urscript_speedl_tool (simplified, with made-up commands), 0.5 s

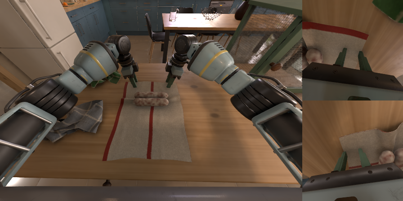R 98 371 442, -22 98 0, 1 0 -100, 36. L -92 376 449, 20 98 -1, 0 1 100, 36. Base. Head 0 50. Camera 1190, 0 76 64, 100 0 0

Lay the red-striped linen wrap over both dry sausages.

right: speedl(in_tool([0.002, 0.000, 0.007, 0.00, 0.00, 0.00]), a=5)
right: rq_move(172)
left: speedl(in_tool([0.000, 0.000, 0.000, 0.00, 0.00, 0.00]), a=5)
left: rq_move(171)
set_base([0.000, 0.000, 0.000])
set_head([0.00, 0.00])
